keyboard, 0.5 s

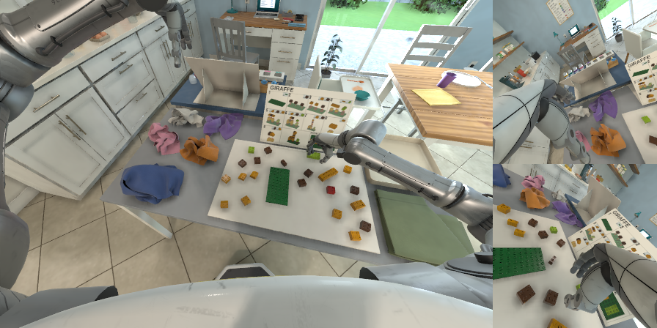R 301 579 467, 0 100 0, -54 1 84, 44, tips 14 22 134, 25 82 135, 6 82 135, -11 44 71. L -180 208 549, 0 100 0, 6 0 -100, 104, tips 9 10 133, 25 -112 135, 6 -113 135, -11 -113 131. Base. Camera 723, 0 81 59, 100 0 0

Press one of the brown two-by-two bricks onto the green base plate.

R> d1 f81 s3 q6 z2 thumb 0 -14 3 index 1 4 1 middle 0 5 2 ring 0 -1 2
